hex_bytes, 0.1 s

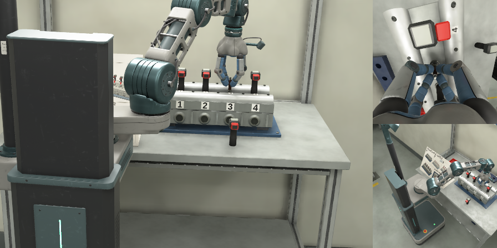R 171 496 1867, 0 100 0, -84 0 -54, 14, tips 0 -16 156, 17 0 157, 0 17 157, -17 0 157. Base. Camera 660, 1 33 94, 100 -4 0

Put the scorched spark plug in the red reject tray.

7FD7F97E77FF7FFA9AE4E800800800800800800800800800800800800800800800
